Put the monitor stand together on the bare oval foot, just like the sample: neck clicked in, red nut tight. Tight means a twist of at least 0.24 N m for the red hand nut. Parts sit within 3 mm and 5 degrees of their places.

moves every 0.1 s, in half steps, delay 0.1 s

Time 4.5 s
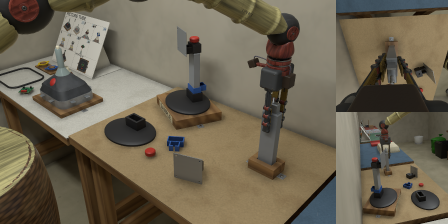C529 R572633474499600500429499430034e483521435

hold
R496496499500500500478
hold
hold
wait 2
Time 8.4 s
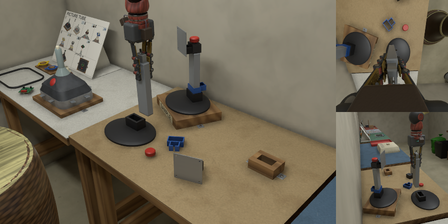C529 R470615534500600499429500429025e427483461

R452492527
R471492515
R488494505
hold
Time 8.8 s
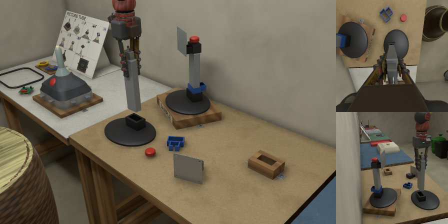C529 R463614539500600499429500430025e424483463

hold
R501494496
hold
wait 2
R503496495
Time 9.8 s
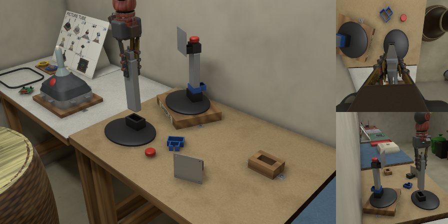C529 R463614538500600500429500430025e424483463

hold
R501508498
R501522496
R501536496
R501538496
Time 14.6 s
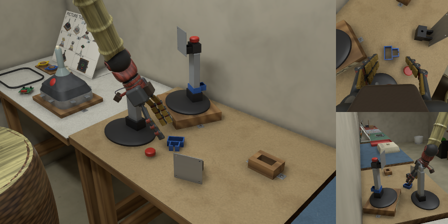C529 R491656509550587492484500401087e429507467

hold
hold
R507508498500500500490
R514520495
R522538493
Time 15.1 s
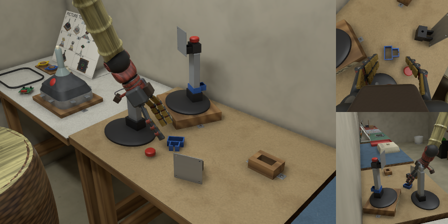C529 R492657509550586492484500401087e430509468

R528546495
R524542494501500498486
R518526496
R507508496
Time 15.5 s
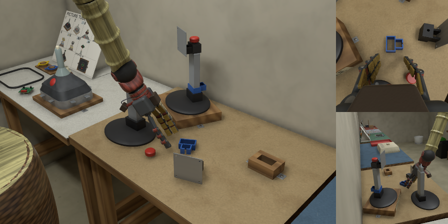C529 R497666509550586491484499401071e434517469

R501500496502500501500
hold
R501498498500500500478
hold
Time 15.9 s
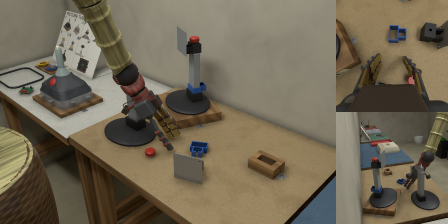C529 R497667509550586492484500401068e434517469

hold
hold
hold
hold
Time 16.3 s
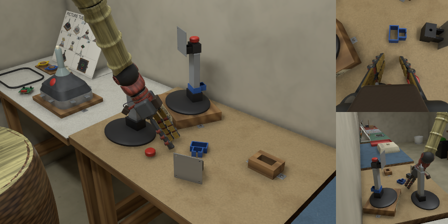C529 R497667509550586491484500401047e434517469

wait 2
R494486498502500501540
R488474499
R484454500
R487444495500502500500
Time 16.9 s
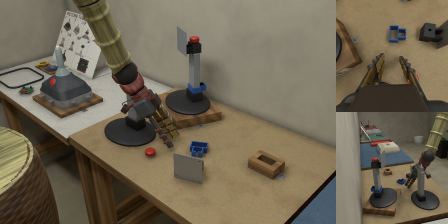C529 R496664509550586492484500401047e432513468

R521450483500506500500
R560468468498512501500
R580486463498512501500
R572494469500510500500
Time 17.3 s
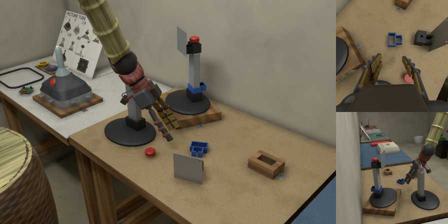C529 R502656505549586489479500402074e437509465

R547498477
R526496486501504498500
R510496492
hold
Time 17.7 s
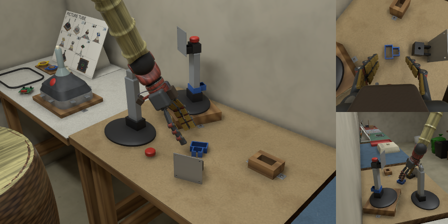C529 R511656501549586487475500403087e441510463

hold
hold
hold
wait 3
R505508497500500500490
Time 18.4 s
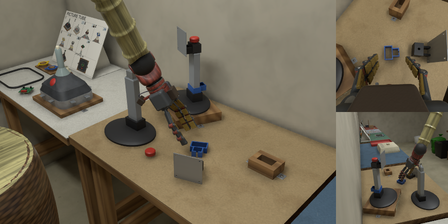C529 R511656501549586487475500403087e441510463

R514520495
R523538492
R529546491
R523540490
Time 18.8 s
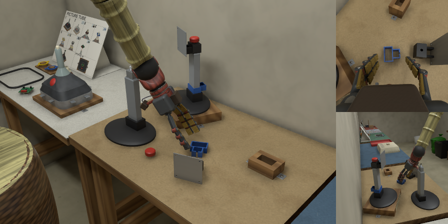C529 R515664500549586487475499403084e444517464

R517526492502498501485
R505508495
Re510510511
R498496499501500498500
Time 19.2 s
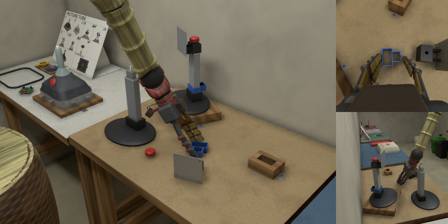C529 R517667500549586487475500403069e446519464

R500498500501500498478
hold
hold
hold
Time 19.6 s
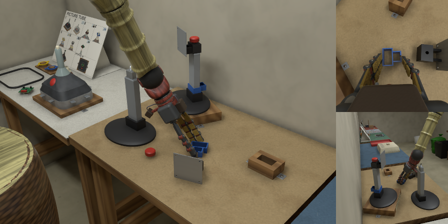C529 R517667500549586487475500403060e446520464

hold
R499496498
hold
hold
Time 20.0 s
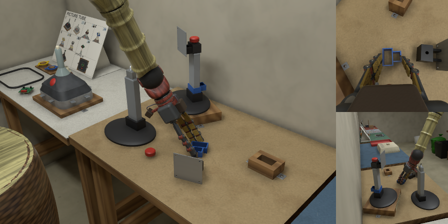C529 R517667500549586488475500403060e446520464

R499484498
R499470498499498502500
R489444503496488507500
R478426507492474514500
R465412514489458520500
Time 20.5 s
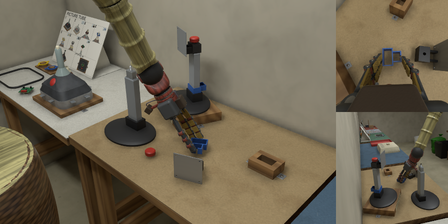C529 R516661500547587489481498402060e445511462

R457410515485446525500
R454410519485440525500
R452412518487438526500
R452416518490438524500
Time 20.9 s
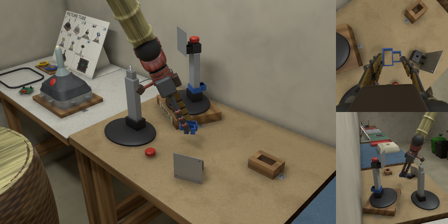C529 R507643504536593496519489403060e441492458

R452418518493436525500
R452418518496434524500
R454418519498434522500
R452420518499434518500
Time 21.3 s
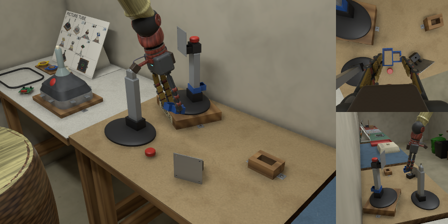C529 R497627508521598505561491421060e437479451

R451424520504434518500
R450428524506432516500
R452430525508432517500
R454436527510432515500
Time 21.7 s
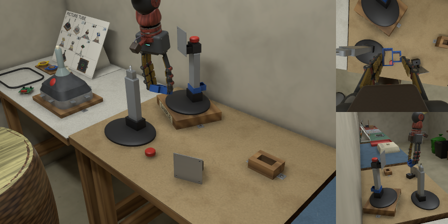C529 R488613513506599513590500457060e433472445

R457440530515434514500
R458448532518434511500
R459452537520434509500
R461460539523434508500
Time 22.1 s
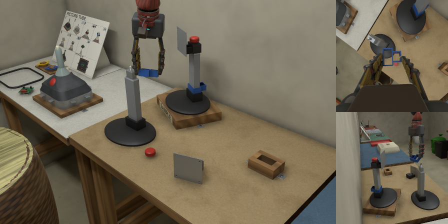C529 R479602519490597522599510502060e432469442

R462466544525434507500
R465478547528436505500
R470488552528440505500
R475500549526448503500
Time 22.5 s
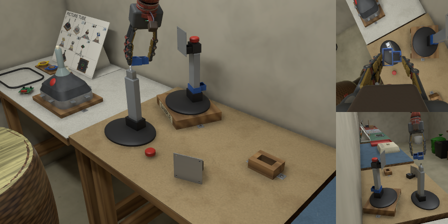C529 R472597529475592530588509546060e434472445

R480506544524458502500
R487508532518470501500
R493506519512482501500
R496502507506492500500
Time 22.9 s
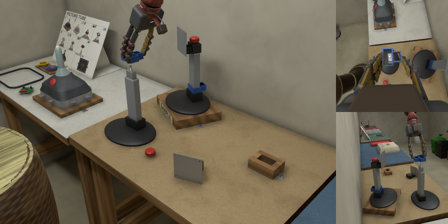C529 R469598537465587534572502569060e437476449

hold
R499494498502500501500
hold
R501498498
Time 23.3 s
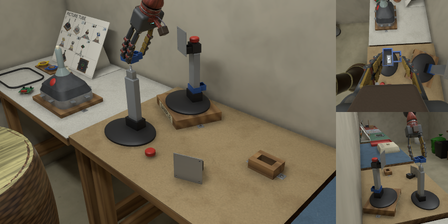C529 R468598538465587535571500570060e437477449

R501504498
R501516498
R501532496
R501550496
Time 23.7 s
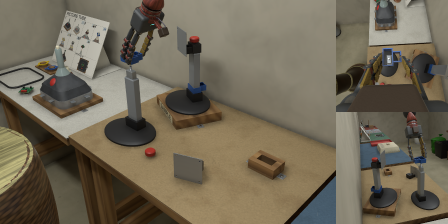C529 R469601538464587535571501570060e438479450

R499558496
R499558496
R499550496
R499548496
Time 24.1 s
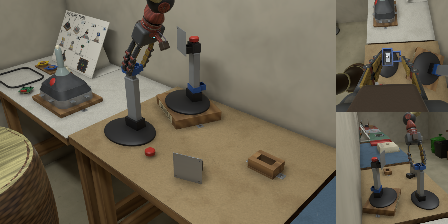C529 R469612538464586535571501570060e441484454

R499558498
R499576498
R499592498
R499600498
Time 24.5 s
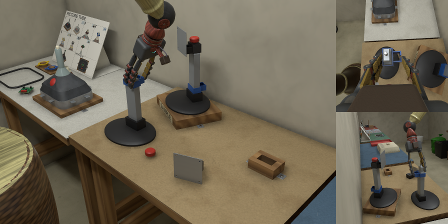C529 R469626538464586535571501570060e445493459

R499598498
R499594498
R499580498
R499560498
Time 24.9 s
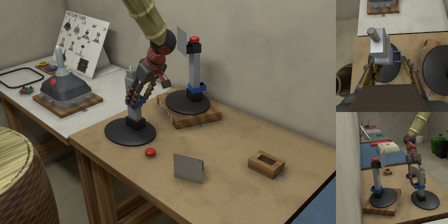C529 R469646538464586535571501571060e450506464

R499540498
R499526498
R499514498
R499504498
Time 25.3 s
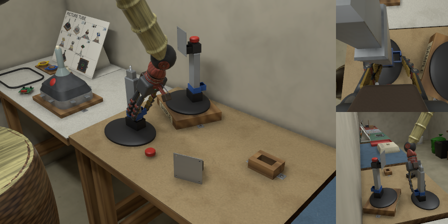C529 R469655538464586535571501570060e451511466

hold
hold
R499498498500500500515
R499498498500500500510
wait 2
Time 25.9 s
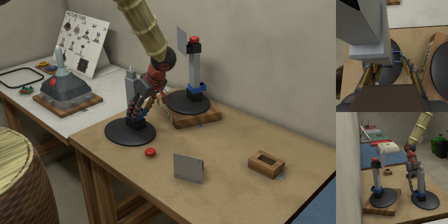C529 R469655538464586536571500570060e451512465

hold
hold
R501496498
hold
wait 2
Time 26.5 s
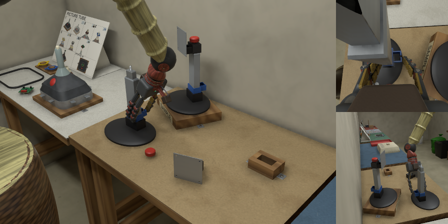C529 R469655538464586536571501570070e451512466

R506490491500500500507
R517482482
R534466464
R549456447498504499500
R561458427489516501500
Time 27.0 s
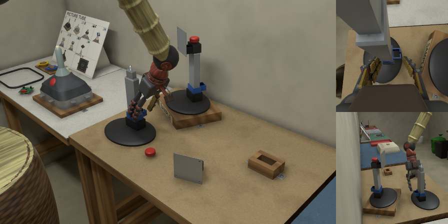C529 R473651534464586536571500570075e454507461

R567470412477532500500
R569482404469544500500
R569484404465550499500
R565488403466554497500
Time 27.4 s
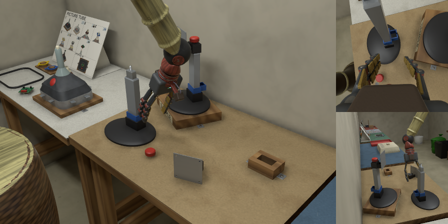C529 R486646516471591530585510551077e457500452

R565488403466556495500
R563490401467558493500
R565490401468560489500
R565490401470560488500
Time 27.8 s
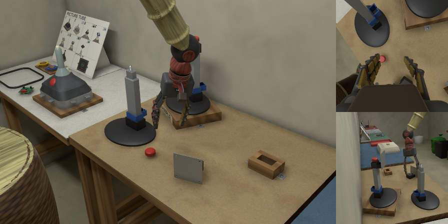C529 R500644496483597517598515511077e459494445

R562492405473560487500
R555492415477554486500
R546494429481546487500
R531494452486532490500
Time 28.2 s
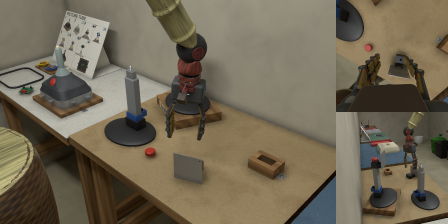C529 R512643478496600505596506471077e460491439

R518496470491520494500
R508496486
R500496494497504497500
hold
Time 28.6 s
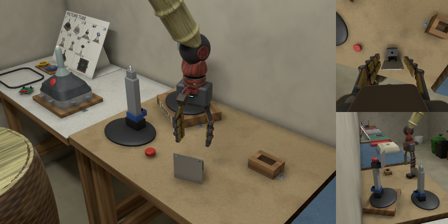C529 R515643472499600501591501459077e461491438

hold
Re514504510
hold
hold
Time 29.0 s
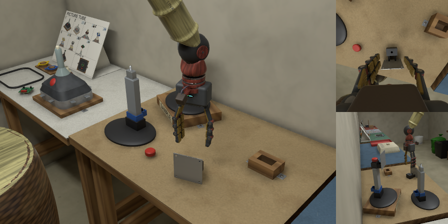C529 R515643472500600500591500459077e461490439

hold
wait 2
R496496501
hold
hold
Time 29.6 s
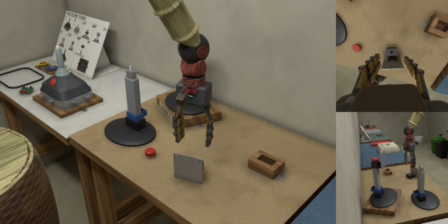C529 R515643472500600500591500459077e461490439

R496496499
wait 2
R498506499500500500490
R498518499
R496538499
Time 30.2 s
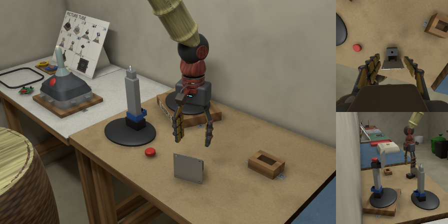C529 R515644472500600500591500459077e462492439

R496554499
R496570499
R498574499
R499568498
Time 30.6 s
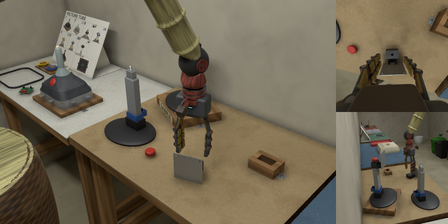C529 R515656473499600499591500459067e467501442

R498554499501500498492
R496536499
R496522499
hold
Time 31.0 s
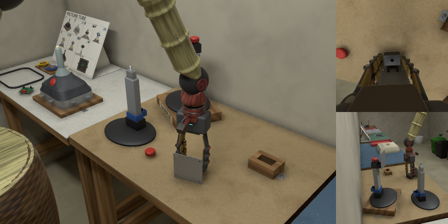C529 R515667473500600499591500459059e469508444

hold
R498496499
R498496499500500500478
hold
R498496499
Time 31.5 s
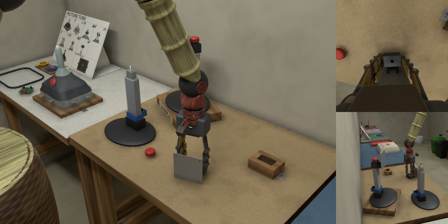C529 R515668472500600499591500459059e470508444

hold
hold
hold
hold
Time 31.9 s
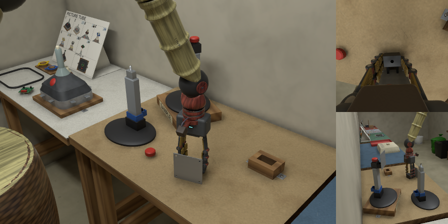C529 R515668472500600499591500459051e470508444

hold
hold
hold
hold
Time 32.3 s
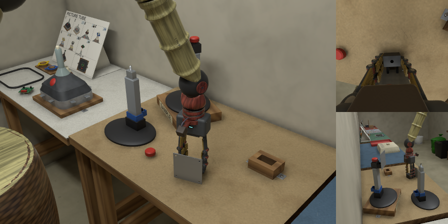C529 R515668472500600499591500459050e470508444

hold
R498484499
R498468501
R492440506
R484416514500502500500
